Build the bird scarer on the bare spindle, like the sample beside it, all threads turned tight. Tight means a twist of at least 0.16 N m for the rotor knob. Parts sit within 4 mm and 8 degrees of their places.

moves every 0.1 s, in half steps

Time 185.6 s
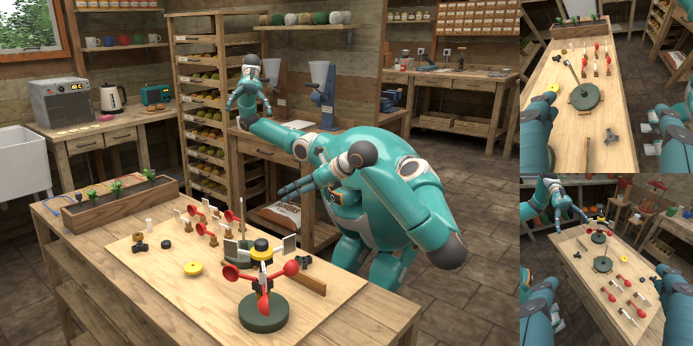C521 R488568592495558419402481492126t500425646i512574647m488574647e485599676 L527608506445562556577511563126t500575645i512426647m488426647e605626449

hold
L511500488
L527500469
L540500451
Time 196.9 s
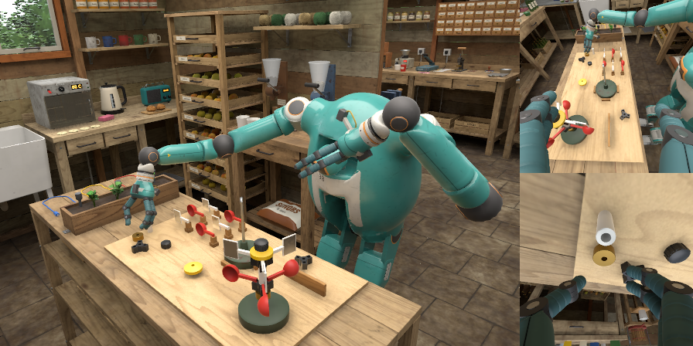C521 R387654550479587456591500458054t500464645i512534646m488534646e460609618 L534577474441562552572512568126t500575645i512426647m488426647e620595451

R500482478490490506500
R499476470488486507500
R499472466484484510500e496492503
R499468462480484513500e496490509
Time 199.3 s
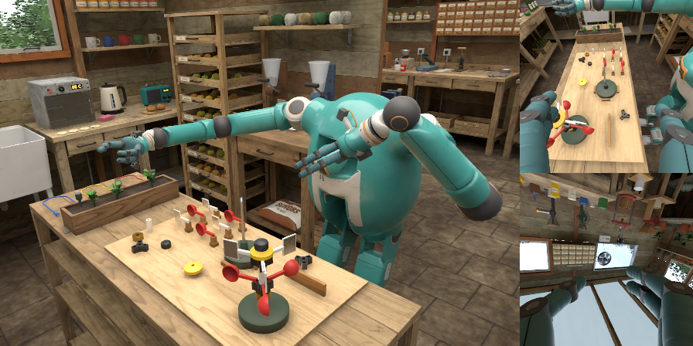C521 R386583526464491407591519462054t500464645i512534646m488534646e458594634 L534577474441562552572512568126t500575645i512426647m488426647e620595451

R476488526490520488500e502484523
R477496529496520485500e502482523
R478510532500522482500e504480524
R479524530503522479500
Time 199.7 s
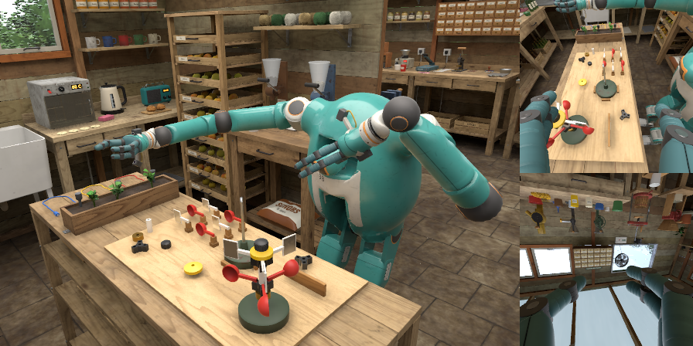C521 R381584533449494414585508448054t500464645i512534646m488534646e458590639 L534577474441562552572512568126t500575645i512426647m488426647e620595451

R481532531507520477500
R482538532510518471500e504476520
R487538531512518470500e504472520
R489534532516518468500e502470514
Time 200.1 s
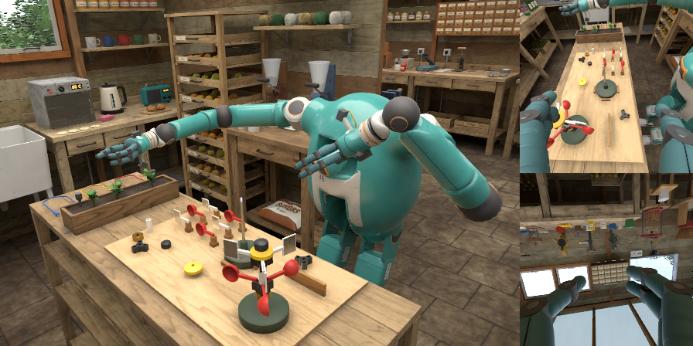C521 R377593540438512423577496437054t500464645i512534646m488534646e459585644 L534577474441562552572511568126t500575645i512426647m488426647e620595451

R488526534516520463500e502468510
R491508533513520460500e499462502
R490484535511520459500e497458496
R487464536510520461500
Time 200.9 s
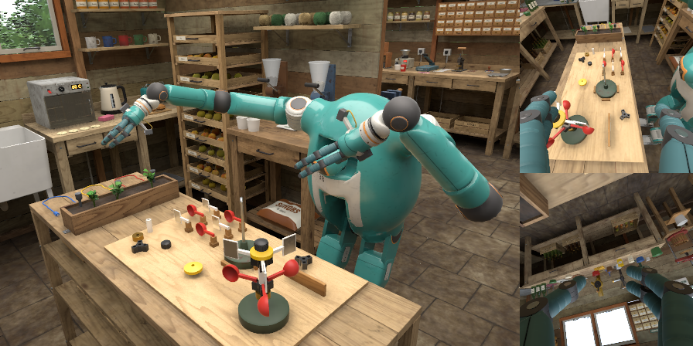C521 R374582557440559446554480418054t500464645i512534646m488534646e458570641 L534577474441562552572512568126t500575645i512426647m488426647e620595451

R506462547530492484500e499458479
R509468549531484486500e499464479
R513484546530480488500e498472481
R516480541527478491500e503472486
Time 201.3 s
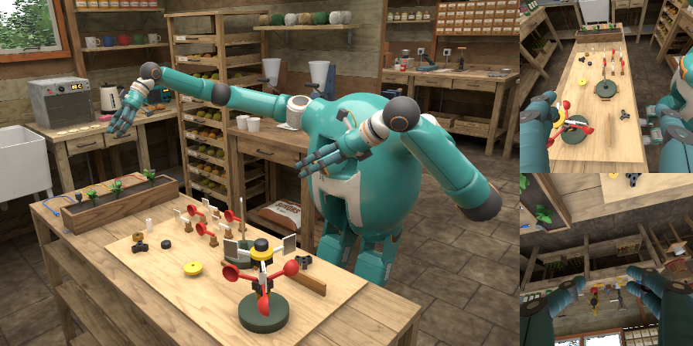C521 R377576567452575454562492422054t500464645i512534646m488534646e458562637 L534577474441562552572512568126t500575645i512426647m488426647e620595451

R517488539524476492500e502476487
R519488534521474494500
R518486531518474495500
R517488528516476494500
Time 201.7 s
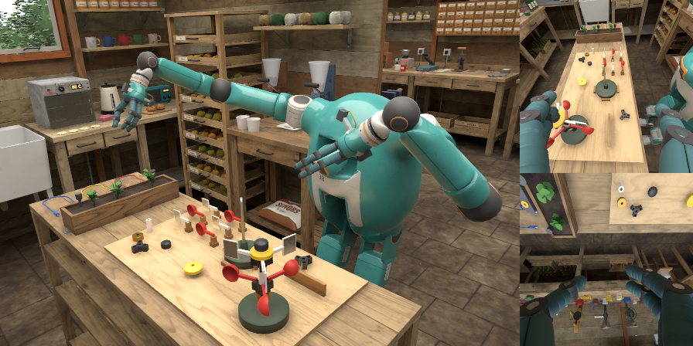C521 R381574575465583457576499435054t500464645i512534646m488534646e459558635 L534577474441562552572512568126t500575645i512426647m488426647e620595451

R517490524512478495500
R516490521509480495500e505484498
R515490519508480497500
R514490516508482497500
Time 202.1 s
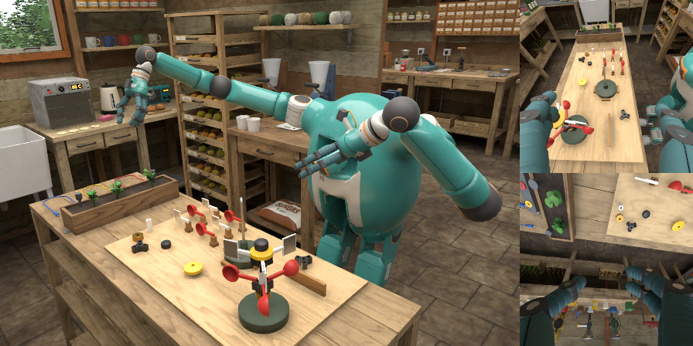C521 R385572579474587458585500447054t500464645i512534646m488534646e459554634 L534577474441562552572512568126t500575645i512426647m488426647e620595451

R512492512505486498500
R511494510504488497500
R509496509504490497500
R505496504
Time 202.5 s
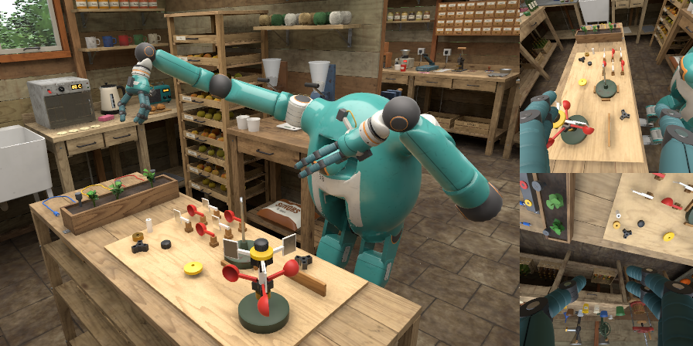C521 R387570581479589459589500455054t500464645i512534646m488534646e459553633 L534577474441562552572512568126t500575645i512426647m488426647e620595451

R503498504500496500500
R502500501500498500500
hold
hold
R499518493
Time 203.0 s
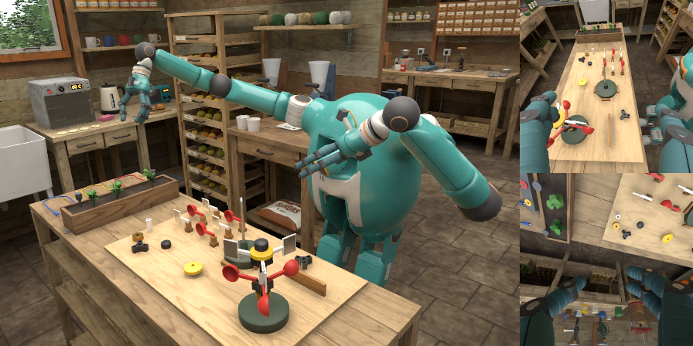C521 R387570581479589459590500456054t500464645i512534646m488534646e459553633 L534577474441562552572512568126t500575645i512426647m488426647e620595451

R499540484
R499568475e499524520
R499586466e498528519
R499598462
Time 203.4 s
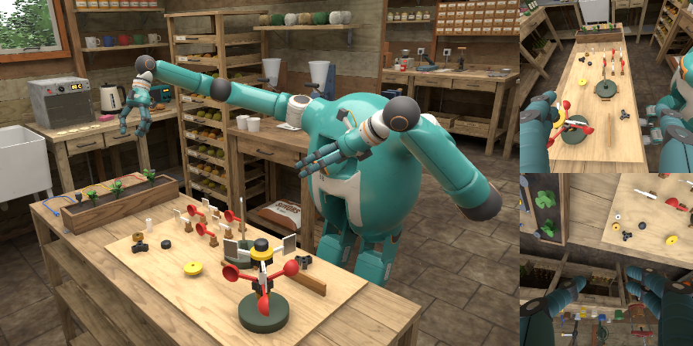C521 R387583576479589459590500455054t500464645i512534646m488534646e459558636 L534577474441562551572512568126t500575645i512426647m488426647e620595451

R499602462
R500600460
R500600460
R499602462
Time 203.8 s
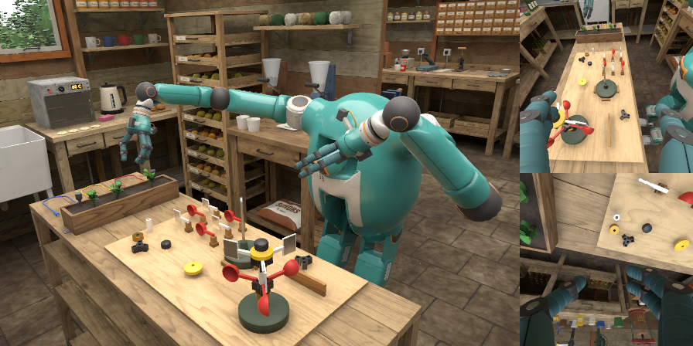C521 R387605568480589459590500456054t500464645i512534646m488534646e457567636 L534577474441562552572512568126t500575645i512426647m488426647e620595451

R499600462e494536486
R499602462e492536480
R500600460
R501602461
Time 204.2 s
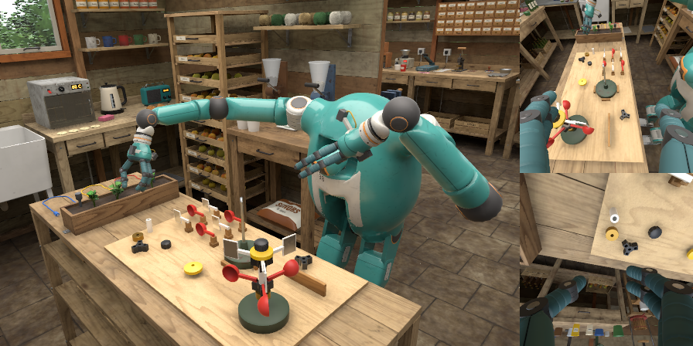C521 R387627559480589459590500456054t500464645i512534646m488534646e455575632 L534577474441562552572511569126t500575645i512426647m488426647e620595451

R499600462
R498602468
R500596473
R501572485
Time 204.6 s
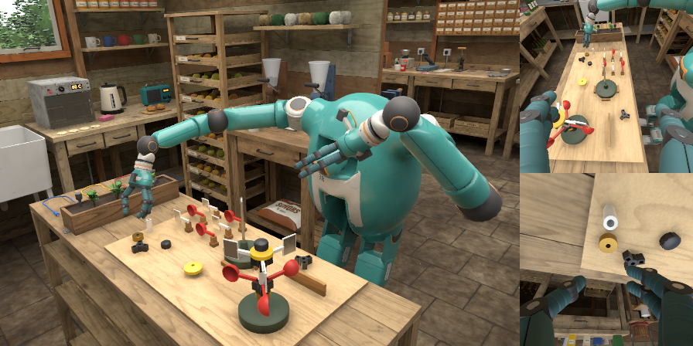C521 R387648552480589459590500456054t500464645i512534646m488534646e455587624 L534577474441562552572512568126t500575645i512426647m488426647e620595451

R501550494
R500524500
R500510500
hold
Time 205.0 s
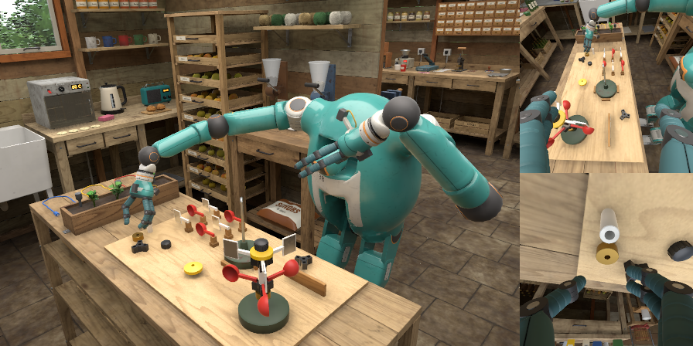C521 R387655551479589459590500456054t500464645i512534646m488534646e455590623 L534577474441562552572512568126t500575645i512426647m488426647e620595451

hold
R502512501
R502526501e502504496
R504536502
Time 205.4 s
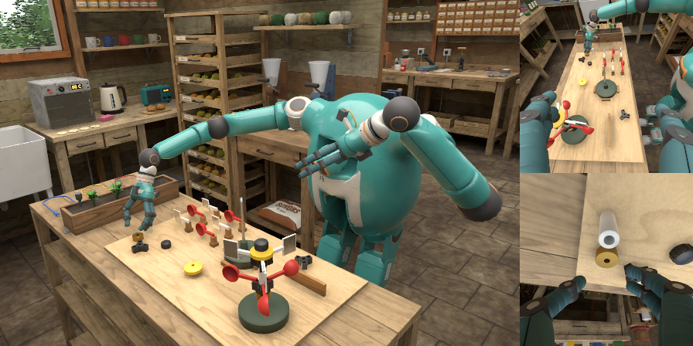C521 R387658552480589459590500456054t500464645i512534646m488534646e455591622 L534577474441562552572512568126t500575645i512426647m488426647e620595451

R502538501
R504538502
R504530502500502500500
R502516501
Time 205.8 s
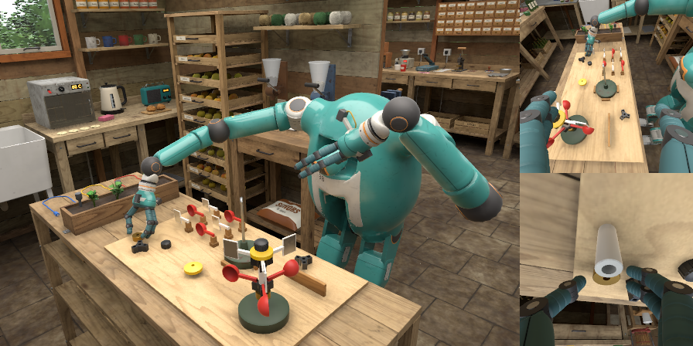C521 R388665552479589459589500455054t500464645i512534646m488534646e456595621 L534577474441562552572511568126t500575645i512426647m488426647e620595451

hold
hold
hold
Rt500508500i500492500m500492500
Rt500512500i500488500m500488500
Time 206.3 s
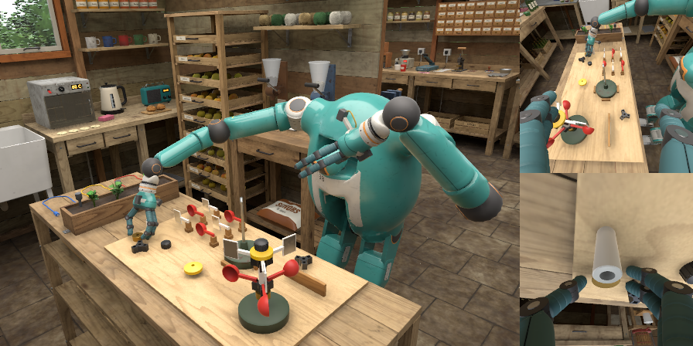C521 R388666552479589459589500455048t500467645i512533646m488532646e456595621 L534577474441562552572512568126t500575645i512426647m488426647e620595451

Rt500512500m500488500
Rt500512500i500488500m500488500
Rt500501500i500495500m500497500
Rt500504498i500497499m500498499
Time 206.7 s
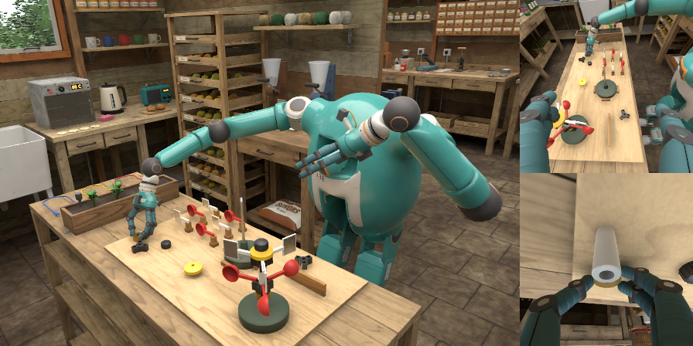C521 R388666552479589459589500455032t500475646i512525647m488523647e456595621 L534577474441562552572512568126t500575645i512426647m488426647e620595451

Rt500511495i500492497m500492497
Rt500519492i500487495m500487495
Rt500517494
Rt500515495m500488496
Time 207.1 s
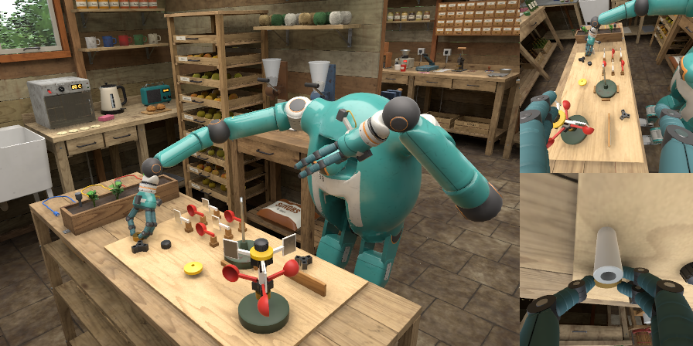C521 R388666552479589459589500455029t500477644i512524646m488522646e456595621 L534577474441562552572512568126t500575645i512426647m488426647e620595451

Rt500512497i500490498m500491498
hold
hold
R500482500t500515495i500489497m500490497
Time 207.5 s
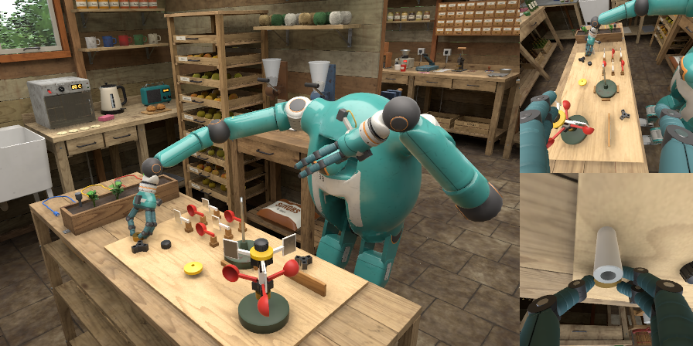C521 R388666552479589459589500455029t500477645i512524646m488521646e456595621 L534577474441562552572512568126t500575645i512426647m488426647e620595451

R503460499t500517494i500488496m500489496
R515436492500498500500t500513495m500492497
R534424485t500510497i500489497m500493498
R560430478500498500500t500511496m500492497
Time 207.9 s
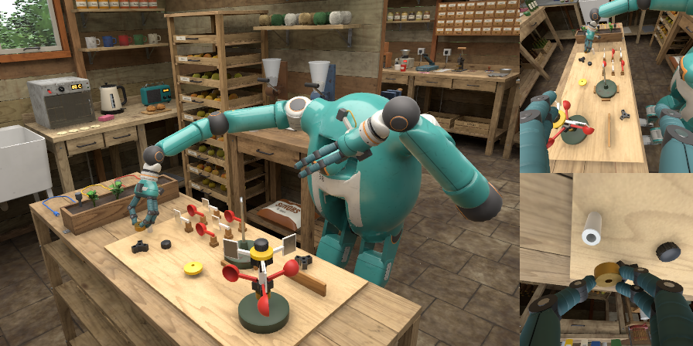C521 R393653550479589459590500456027t500478645i512524646m488520646e455588626 L534577474441562552572512568126t500575645i512426647m488426647e620595451

R581444470500496500500t500513496i500487496m500490497
R590450466498494499500t500515494i500485495m500489496e503458530
R590450466498494499500t500516494m500488496
R592450467t500517494i500483495m500487496
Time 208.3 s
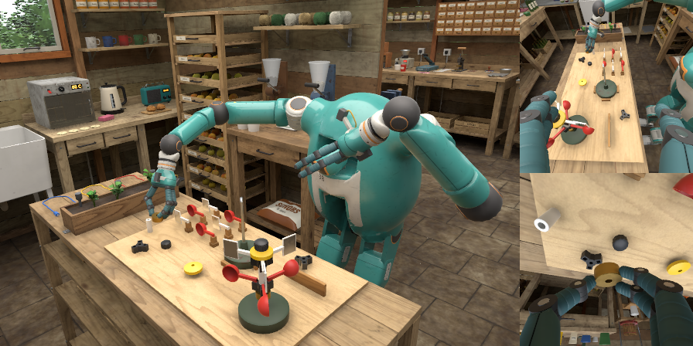C521 R412642543480589458591501459027t500478644i512524646m488520646e456579633 L534577474441562552572512568126t500575645i512426647m488426647e620595451

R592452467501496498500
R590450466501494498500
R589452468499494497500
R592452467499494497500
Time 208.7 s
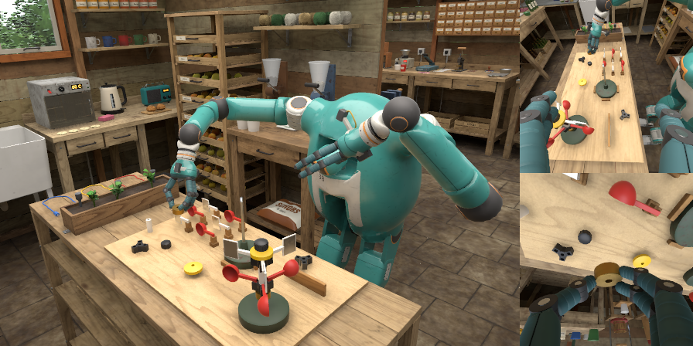C521 R431632536482589457592500461026t500479644i512524647m488520646e456574634 L534577474441562552572511568126t500575645i512426647m488426647e620595451

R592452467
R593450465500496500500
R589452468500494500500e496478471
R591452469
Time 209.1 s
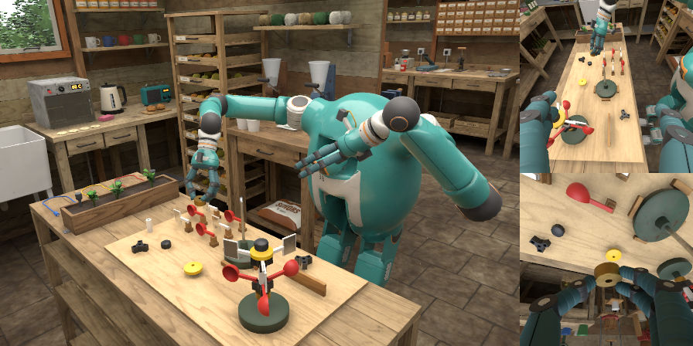C521 R450621529483589457593501464023t500480644i512523646m488518646e455571629 L534577474441562552572511568126t500575645i512426647m488426647e620595451

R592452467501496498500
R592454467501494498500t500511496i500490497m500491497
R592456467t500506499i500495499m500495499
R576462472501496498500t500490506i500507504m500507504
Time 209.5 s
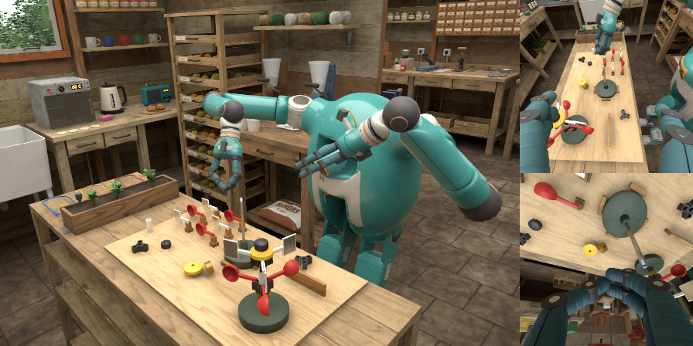C521 R470611522484589457594500467000t500496639i512507642m488506642e455567619 L534577474441562552572512568126t500575645i512426647m488426647e620595451

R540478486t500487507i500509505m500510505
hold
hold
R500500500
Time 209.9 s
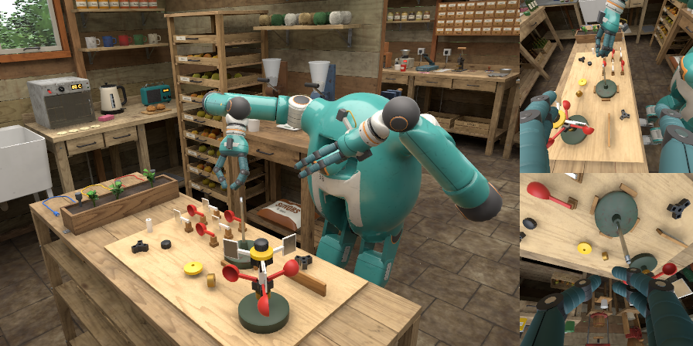C521 R473610521485589457595500468015t500484645i512516647m488515647e455566615 L534577474441562552572512568126t500575645i512426647m488426647e620595451

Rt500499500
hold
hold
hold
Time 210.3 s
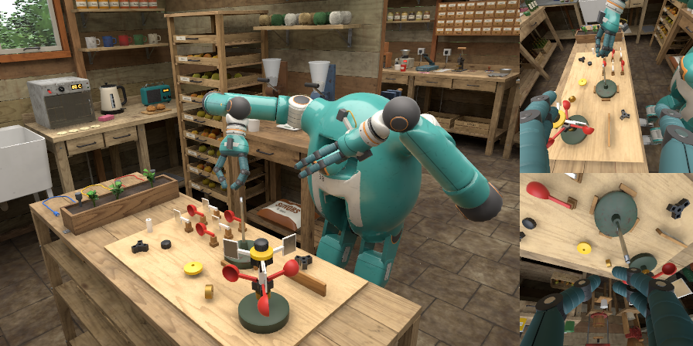C521 R473610521485589457595500468015t500483645i512516647m488516647e455566615 L534577474441562552572512568126t500575645i512426647m488426647e620595451

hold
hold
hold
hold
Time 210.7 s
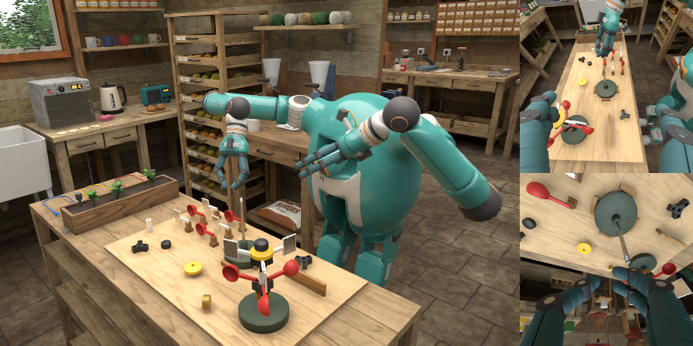C521 R473610521485589457595500468016t500483645i512516647m488516647e455566615 L534577474441562552572512568126t500575645i512426647m488426647e620595451

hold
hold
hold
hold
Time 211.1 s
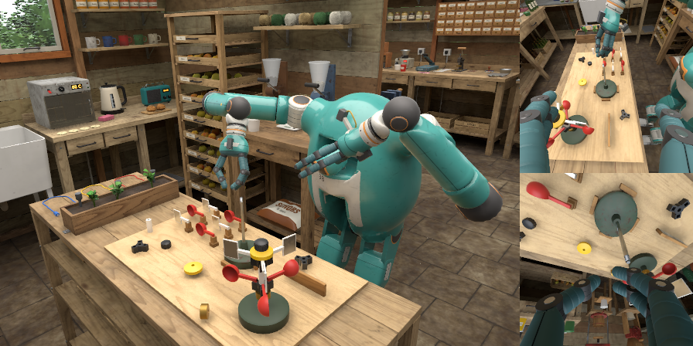C521 R473610521485589457595500468016t500483645i512516647m488516647e455566615 L534577474441562552572512568126t500575645i512426647m488426647e620595451

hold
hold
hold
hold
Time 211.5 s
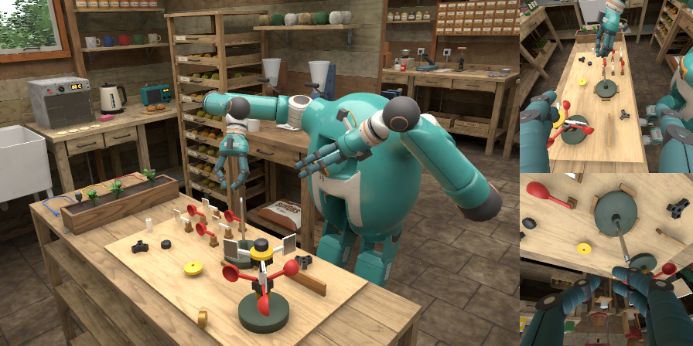C521 R473610521485589457595500468016t500483645i512516647m488516647e455566615 L534577474441562552572512568126t500575645i512426647m488426647e620595451

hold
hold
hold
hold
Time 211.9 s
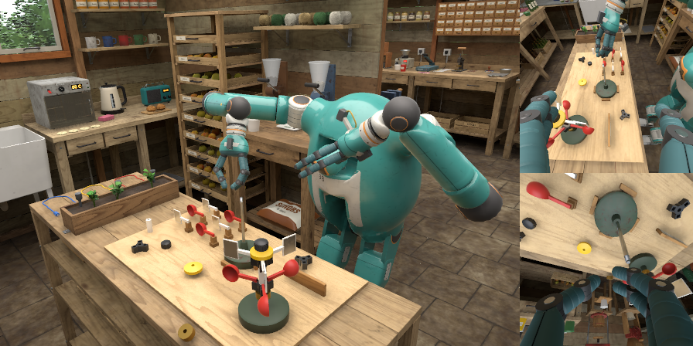C521 R473610521485589457595500468016t500483645i512516647m488516647e455566615 L534577474441562552572512568126t500575645i512426647m488426647e620595451

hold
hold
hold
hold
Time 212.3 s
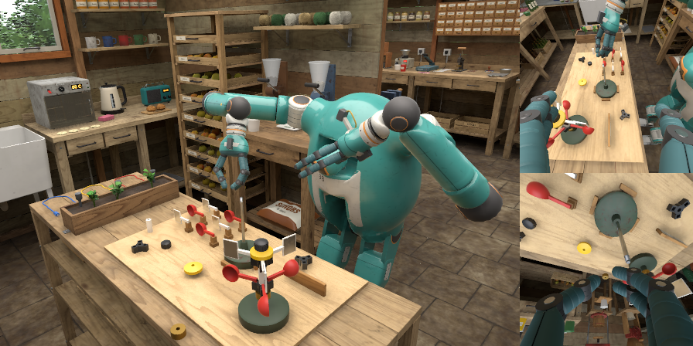C521 R473610521485589457595500468016t500483645i512516647m488516647e455566615 L534577474441562552572512568126t500575645i512426647m488426647e620595451

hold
R489500481t500496500i500504500m500504500
R478500458t500487500i500513500m500513500
R465500430500498500500t500481500i500519500m500519500
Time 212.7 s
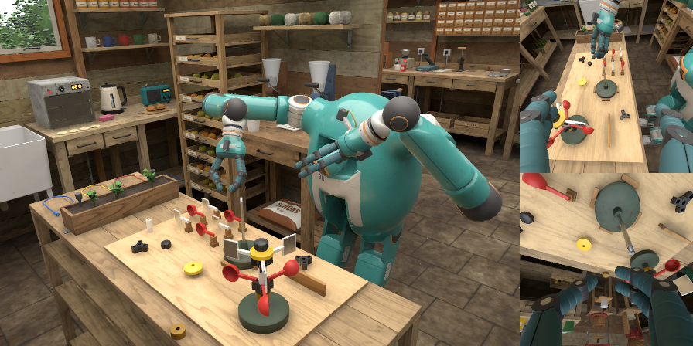C521 R470610515486589457595500468029t500476646i512522647m488522647e455567612 L534577474441562552572512568126t500575645i512426647m488426647e620595451

R455500409499496502500
R450506398
R449516399497498501500
R452532403497496501500
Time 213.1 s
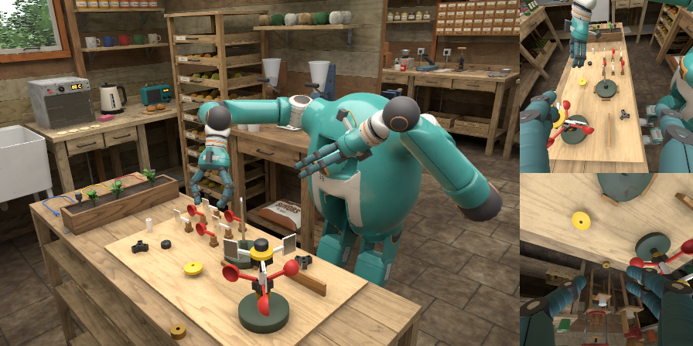C521 R459612494487589456596500471054t500464645i512535647m488535647e457570595 L534577474441562551572512569126t500575645i512426647m488426647e620595451

R452550410
R457566419499498502500
R463574429
R474564448
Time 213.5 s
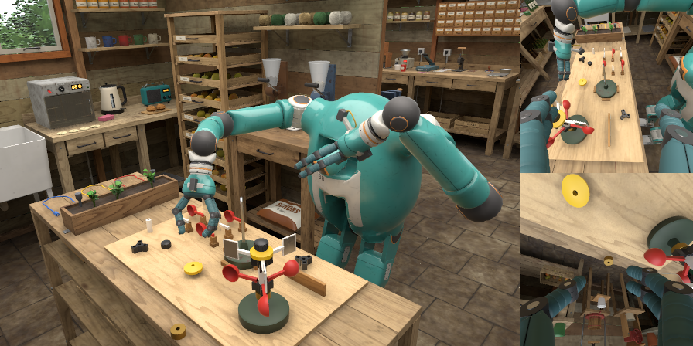C521 R451626477488589456596500472054t500464645i512535647m488535647e463578579 L534577474441562551572512569126t500575645i512426647m488426647e620595451

R483546467497498501500e517518470
R489524486
R495508496499500502500
R500502500
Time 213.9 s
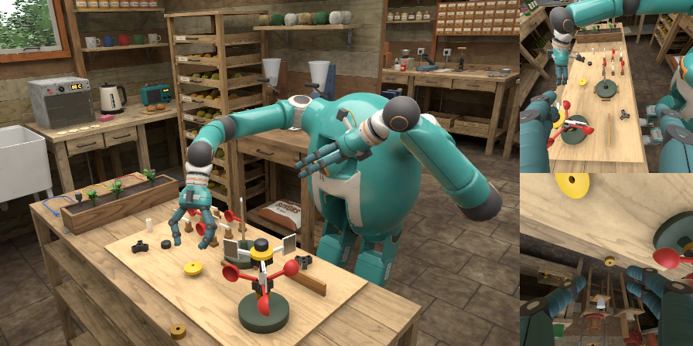C521 R449630474488588455596500473054t500464645i512535647m488535647e465580574 L534577474441562552572512568126t500575645i512426647m488426647e620595451

hold
hold
R496500503
R496500505 B500500502
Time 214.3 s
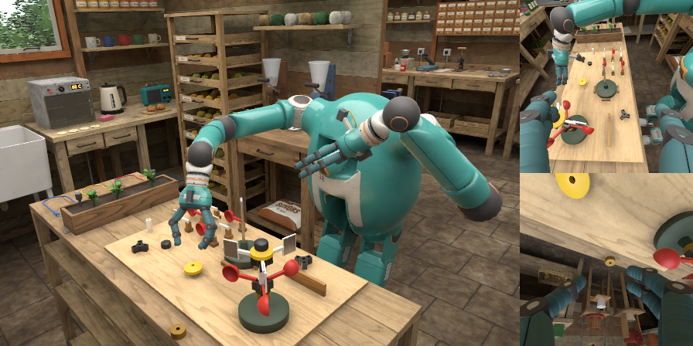C521 R449630474487588455596500473054t500464645i512535647m488535647e465580574 L534577474441562552572512569126t500575645i512426647m488426647e620595451

R496500505500502500500 B500500503
R495500506 B499500504
R494500508500502500500 B499500505
R492500512500502500500 B499500506
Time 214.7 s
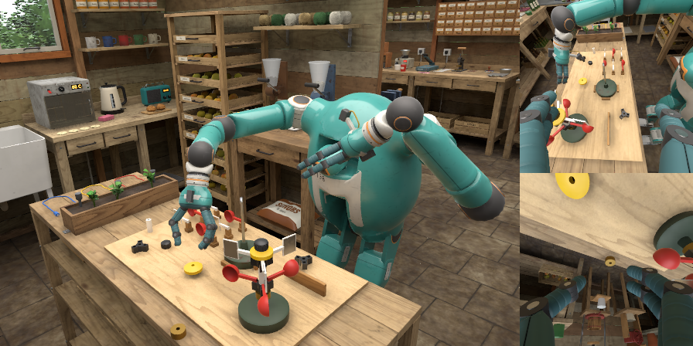C521 R449630474487588455596500473054t500464645i512535647m488535647e465580575 L536577474440562551571512569126t500575645i512426647m488426647e622595451

R489500513500502500500 B499499507
R485500512500504500500 B499499508
R484498514500504500500 B499499510
R485498517500504500500 B499500511
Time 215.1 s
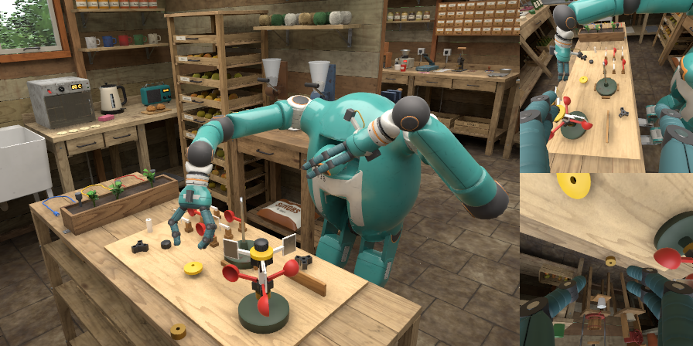C521 R449630474487588455596500473054t500464645i512535647m488535647e463580575 L539577473439562549569512571126t500575645i512426647m488426647e625595453

R485500519500504500500 B499500512
R482500520500506500500 B499500512
R478500522500506500500 B499499514
R477500524500506500500 B498499515
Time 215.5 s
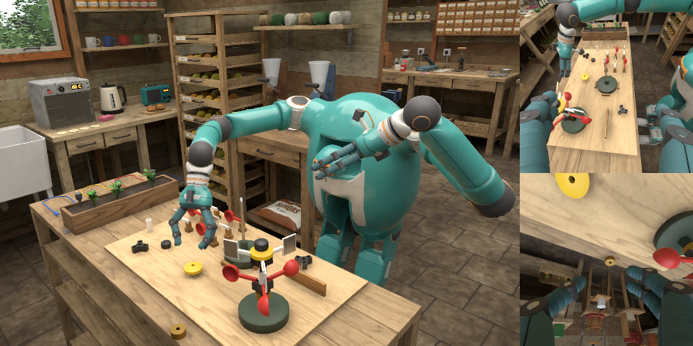C521 R449630474487588455596500473054t500464645i512535647m488535647e461580575 L543577472437562547566512574126t500575645i512426647m488426647e630595455

R476500525500506500500 B498499516
R475500527500506500500 B498499516
R474500527500506500500 B498499517
R472502530500508500500 B498499518
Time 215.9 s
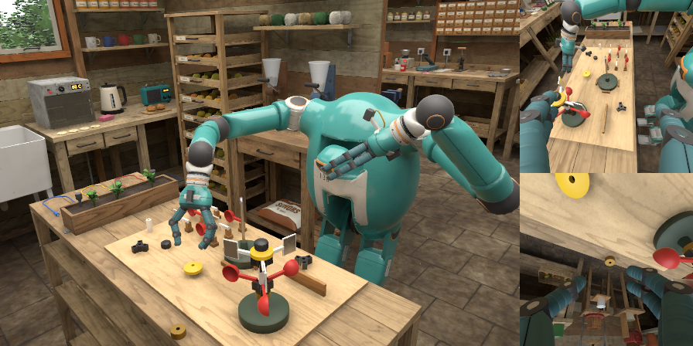C521 R449630474487588455596500473054t500464645i512535647m488535647e459580575 L549577471435562544562512577126t500575645i512426647m488426647e636595459

R470500531500508500500 B498499519
R470498530500508500500 B498499520
R471500531500508500500 B498499520
R468500534500508500500e484492533 B498499521
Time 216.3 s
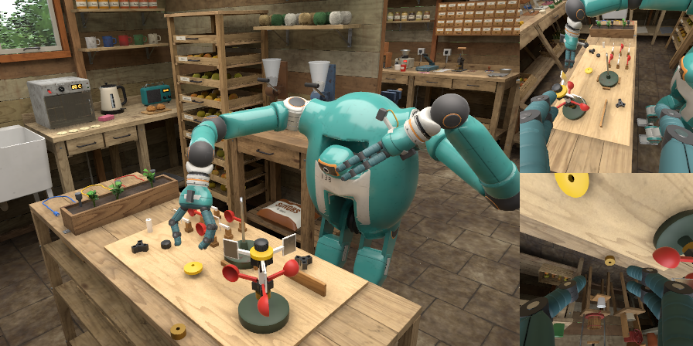C521 R449630474487588455596500473054t500464645i512535647m488535647e457580575 L556577470432562540558512581126t500575645i512426647m488426647e644595463

R466500537500508500500e484490535 B498499522
R467500537500508500500 B498499522
R466500537501508498500 B497499523
R465502536501510498500 B497499523
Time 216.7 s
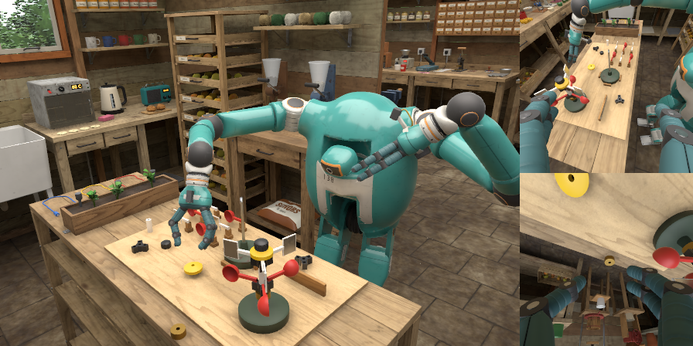C521 R449630474488588455596500473054t500464645i512535647m488535647e454579575 L563577470430562535552512585126t500575645i512426647m488426647e652595468

R465500538500510500500 B497499524
R463500539500510500500 B498499524
R462500539500510500500 B498499524
R463500539500510500500 B497499525
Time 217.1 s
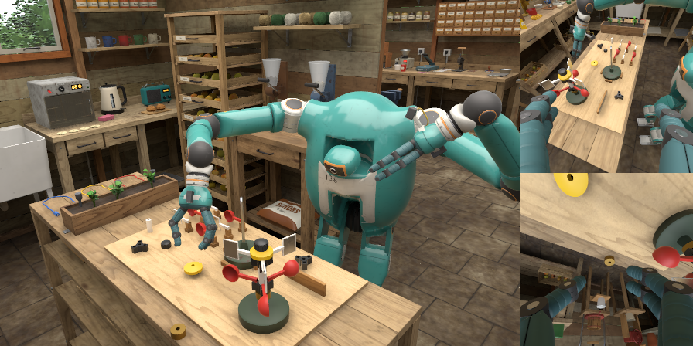C521 R449630474487588455596500473054t500464645i512535647m488535647e452578574 L572577470427562530546512588126t500575645i512426647m488426647e660595475

R464500540500508500500 B497499525
R463498542500510500500 B497499525
R462500541500510500500 B497499525
R462502538500510500500 B497498525
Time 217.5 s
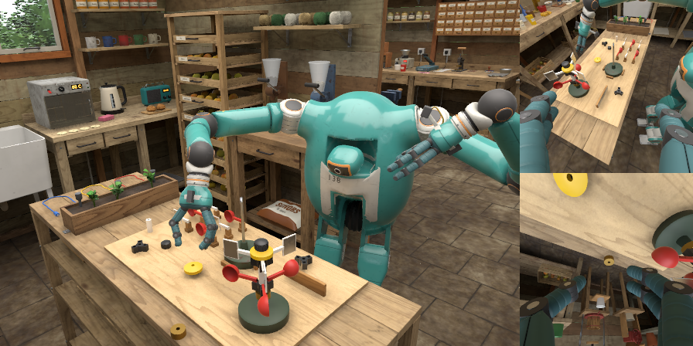C521 R450630473487588455596500474054t500464645i512535647m488535647e449577574 L581577471425562524539512591126t500575645i512426647m488426647e668595482

R462500539500510500500 B498498525
R461500541500510500500e488484539 B498499526
R462500542500510500500 B497499526
R464500541500510500500 B497499525
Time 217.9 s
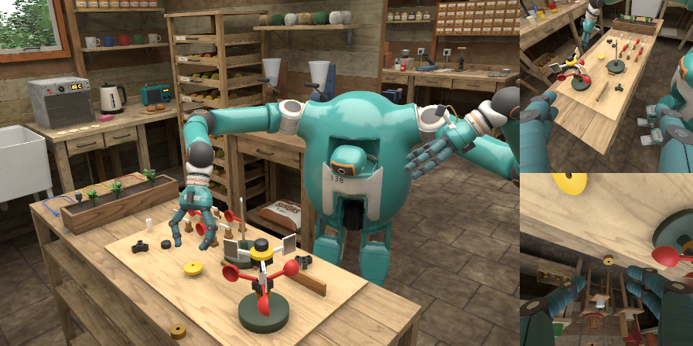C521 R450630473487588455596500473054t500464645i512535647m488535647e447575573 L589577472424562518532512594126t500575645i512426647m488426647e676595490

R464500542500510500500 B497499524
R462500540500510500500 B497499525
R463502538502508499500 B497499525
R463500539502508499500 B498499524
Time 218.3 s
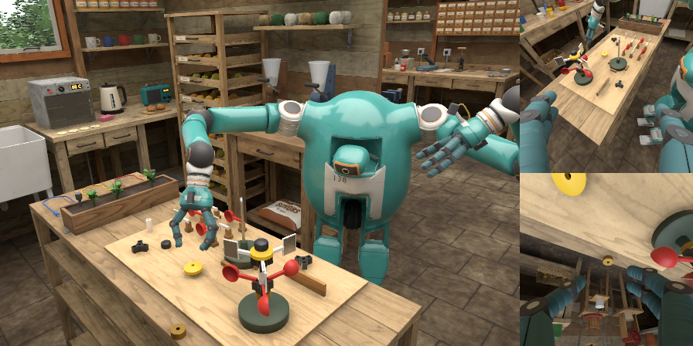C521 R450630473488588455597500474054t500464645i512535647m488535647e446573573 L598577474423562513525512596126t500575645i512426647m488426647e683595499

R464498537500510500500 B498499523
R464500536500510500500 B498499523
R465500535500508500500 B497499523
R467500535500508500500 B497498523
